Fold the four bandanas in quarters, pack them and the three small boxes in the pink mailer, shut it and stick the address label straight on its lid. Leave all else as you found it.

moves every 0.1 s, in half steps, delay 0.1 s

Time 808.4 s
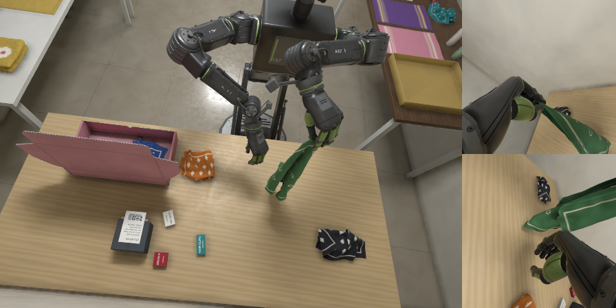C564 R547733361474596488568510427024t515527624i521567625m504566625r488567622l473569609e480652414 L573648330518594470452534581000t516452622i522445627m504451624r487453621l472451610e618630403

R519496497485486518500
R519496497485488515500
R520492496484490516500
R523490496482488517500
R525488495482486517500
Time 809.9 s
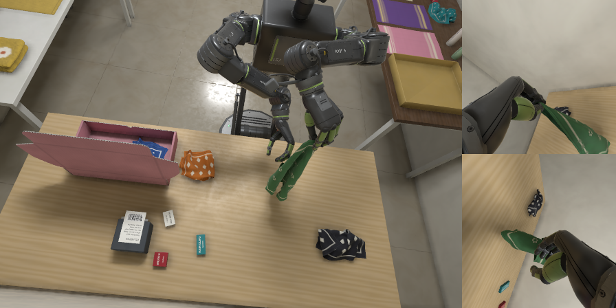C564 R568720356454555431585506448024t515527624i521567625m504566625r488567622l473569609e506646402 L573648330518594470452534581000t516452622i522445627m504451624r487453621l472451610e618630403

R537468509476492506500e523516487
R537466514475492505500e516532484
R537466516475490505500e512538484
R522478511484494504500e506526490
R507492505
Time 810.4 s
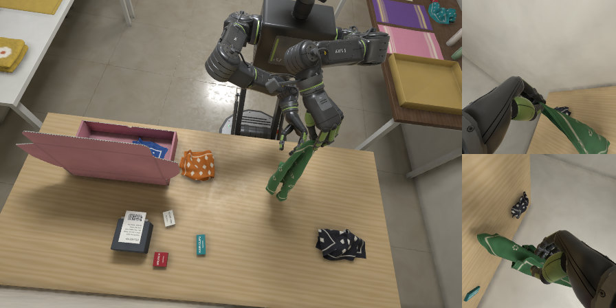C564 R577711358457538418589500454024t515527624i521567625m504566625r488567622l473569609e510653399 L574648330517594471452534581000t516452622i522445627m504451624r487453621l472451610e617630403

hold
R501498502
hold
hold
hold
L500498504
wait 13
R497502499500494500500r500499500l500499500
R492506493500488500500t501504499i500498499m500499499
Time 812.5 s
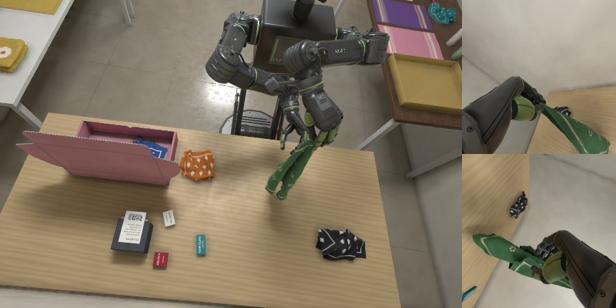C564 R577711357459537417590500456024t515527624i521567625m504566625r488567622l473569609e509653399 L573648330517594470452534581000t516452622i522445627m504451624r487453621l472451610e617630403

R485510490500484500500t500499500i500501500m500500501l500499500
R482512487500480500500t501504500i500498500m500499500
R482512485500478500500t501509498i500495499m500498499
R485510481500478500500t501515496i500492498m500496498
R488508479500484500500t499497501i500501500m500501500
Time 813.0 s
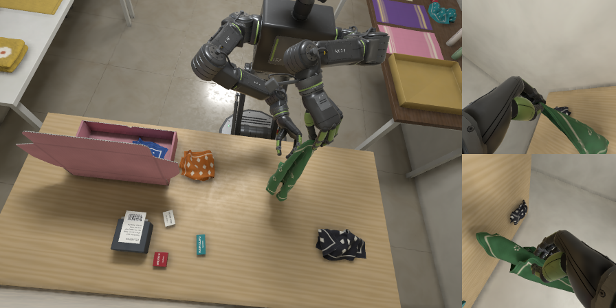C564 R573715353475538411596500473010t516537622i521561624m504564624r488566622l473568609e497655403 L573648330518594470452534581000t516452622i522445627m504451624r487453621l472451610e617630403

R493508479498492501500m500502501
R495508478500496500500t499490503i500505502e492504502
R496506477500496500500
R499502482500496500500
R499502489
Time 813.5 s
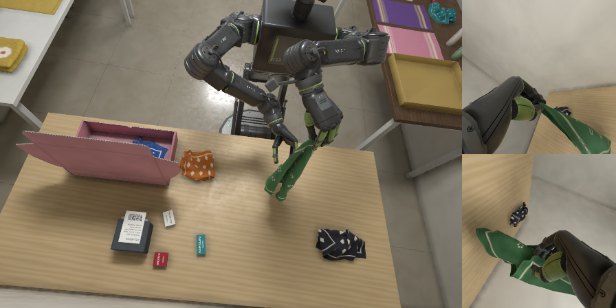C564 R571717346480538410598500478021t515529624i521566626m504565625r488566622l473568609e493657404 L573648330518594470452534581000t516452622i522445627m504451624r487453621l472451610e617630403

R500500496
hold
hold
hold
hold
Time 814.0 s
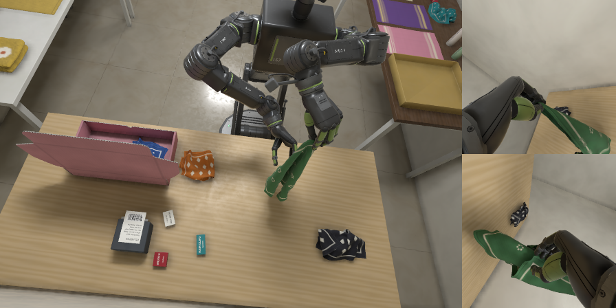C564 R571717345480538410598500478022t515529624i521566626m504565625r488566622l473568609e493657404 L573648330518594470452534581000t516452622i522445627m504451624r487453621l472451610e617630403

hold
hold
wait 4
R498498501498498501500
R494500501498496501500
R488502500500494500500
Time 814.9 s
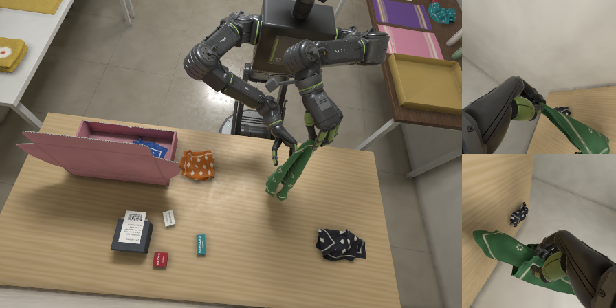C564 R571717345481537409598500479022t515529624i521566626m504565625r488566622l473568609e493657404 L573648330518594470452534581000t516452622i522445627m504451624r487453621l472451610e617630403

R487500501500494500500
R488500500501496502500
R494500501501496502500
R498498501500498500500
hold
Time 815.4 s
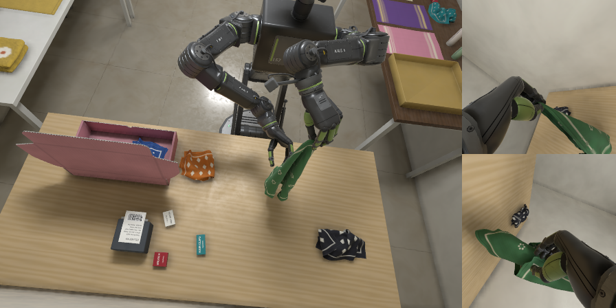C564 R568718345485537408599500484022t515529624i521566626m504565625r488566622l473568609e488658407 L573648330518594470452534581000t516452622i522445627m504451624r487453621l472451610e617630403

hold
hold
hold
hold
hold
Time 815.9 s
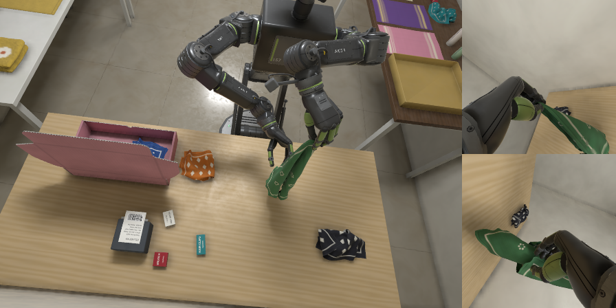C564 R568718345485537409599500484022t515529624i521566626m504565625r488566622l473568609e488658407 L573648330518594470452534581000t516452622i522445627m504451624r487453621l472451610e617630403

hold
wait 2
R505500509494500501500
R508502518488500502500
R509502525481500503500
R511502528475500505500
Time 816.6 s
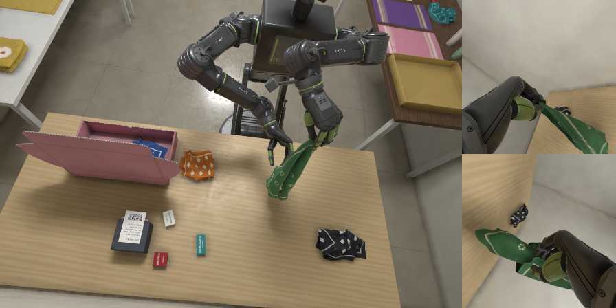C564 R568718347484531406599500484022t515529624i521566626m504565625r488566622l473568609e488662405 L573648330518594470452534581000t516452622i522445627m504451624r487453621l472451610e617630403

R509504525473500506500
R508504518473500506500e498554492
R506504515472500504500
R502506512472500504500e498554497
R504506511473498506500e498554501
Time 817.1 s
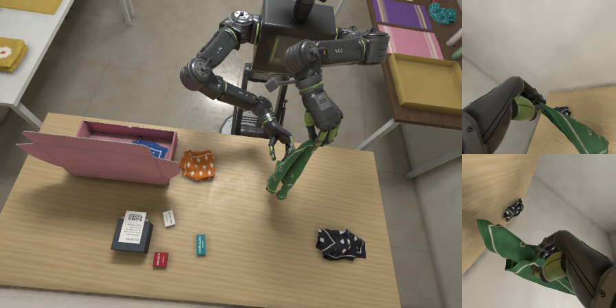C564 R570719352484507402599500484022t515529624i521566626m504565625r488566622l473568609e489675403 L573648330518594470452534581000t516452622i522445627m504451624r487453621l472451610e617629403

R503506510475500505500e500546500
R502502508480500504500e503534501
R503500505486500503500e499526503
hold
R503500501 L504498503
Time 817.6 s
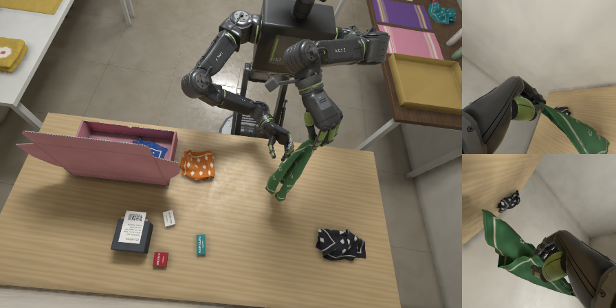C564 R570719353484488402599500484022t515529624i521566626m504565625r488566622l473568609e489684404 L573648330518594470452534581000t516452622i522445627m504451624r487453621l472451610e618629403

hold
hold
hold
hold
hold
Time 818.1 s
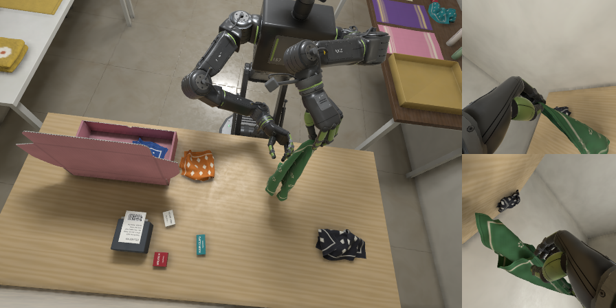C564 R570719353484488402599500484022t515529624i521566626m504565625r488566622l473568609e489684404 L573648330518594470452534581000t516452622i522445627m504451624r487453621l472451610e618629403

hold
hold
hold
hold
hold
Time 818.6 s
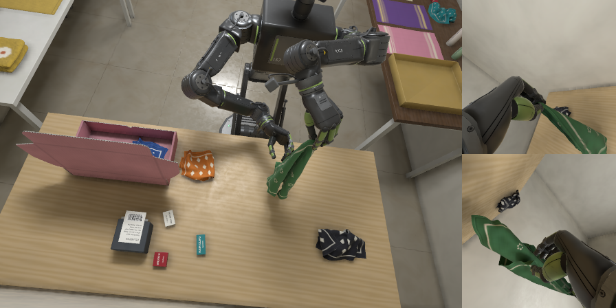C564 R570719353484488402599500484022t515529624i521566626m504565625r488566622l473568609e489684404 L573648330518594470452534581000t516452622i522445627m504451624r487453621l472451610e618629403

hold
hold
hold
hold
hold
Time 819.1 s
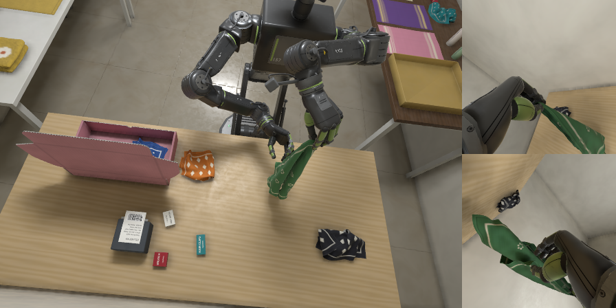C564 R570719353484488402599500484022t515529624i521566626m504565625r488566622l473568609e489684404 L573648330518594470452534581000t516452622i522445627m504451624r487453621l472451610e618629403

hold
hold
hold
hold
hold
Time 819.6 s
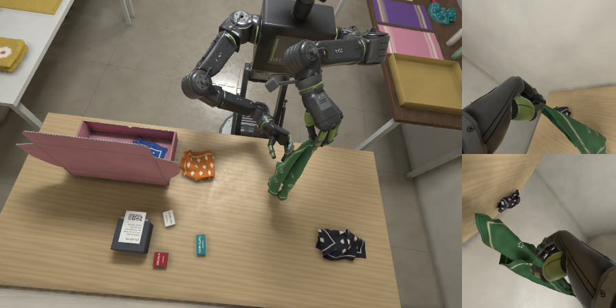C564 R570719353484488402599500484022t515529624i521566626m504565625r488566622l473568609e489684404 L573648330518594470452534581000t516452622i522445627m504451624r487453621l472451610e618629403

hold
hold
hold
hold
hold
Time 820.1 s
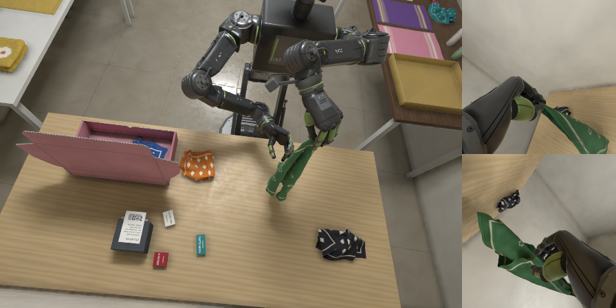C564 R570719353484488402599500484022t515529624i521566626m504565625r488566622l473568609e489684404 L573648330518594470452534581000t516452622i522445627m504451624r487453621l472451610e618629403

hold
hold
hold
hold
hold
